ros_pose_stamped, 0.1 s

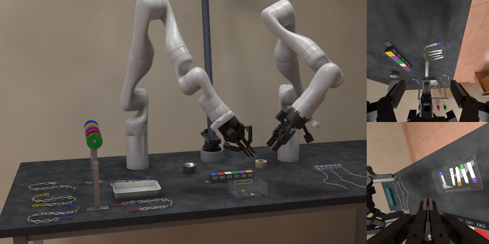R 442 41 148, 12 61 -79, -17 -77 -62, 2. L 460 120 166, -11 -61 -78, 98 -17 0, 85. Camera 2021 -411 555, -97 14 -18, 14 99 -1
right_pose: {position: {x: 0.4420, y: 0.0406, z: 0.1480}, orientation: {x: -0.939, y: 0.103, z: -0.030, w: 0.325}}
right_gripper: {position: 0.0018}
left_pose: {position: {x: 0.4601, y: 0.1199, z: 0.1659}, orientation: {x: 0.724, y: 0.606, z: -0.251, w: 0.213}}
left_gripper: {position: 0.0854}

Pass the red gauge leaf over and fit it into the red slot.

right_pose: {position: {x: 0.4312, y: 0.0352, z: 0.1474}, orientation: {x: -0.941, y: 0.154, z: -0.028, w: 0.301}}
right_gripper: {position: 0.0000}
left_pose: {position: {x: 0.4674, y: 0.1617, z: 0.1828}, orientation: {x: 0.724, y: 0.606, z: -0.253, w: 0.213}}
left_gripper: {position: 0.0852}
